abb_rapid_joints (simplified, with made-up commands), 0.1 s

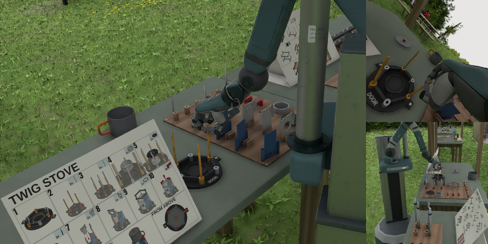R joints -81 28 133 -26 0, 122 474 98, 2 13 -99, 16 98 13, 0, tips 18 37 103, 19 54 107, 6 45 63. Torso joints 655. Base. Camera -865 66 737, 78 38 -49, 39 -92 -10
MoveAbsJ [-80.8,28.3,133.3,-25.9,0.0], v10, fine, tool0;
g_MoveTo 0.0;
Set_thumb [18.1,37.2,103.2];
Set_index [19.2,53.7,106.8];
Set_middle [6.1,45.0,63.2];
Set_torso [654.9];
Set_base [0.0,0.0,0.0];

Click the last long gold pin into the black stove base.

MoveAbsJ [-80.7,29.0,132.9,-25.5,-0.3], v40, fine, tool0;
Set_thumb [20.2,57.6,93.1];
Set_index [23.2,33.7,93.3];
Set_middle [6.1,45.0,63.6];
Set_torso [654.0];
Set_base [0.1,0.0,0.0];
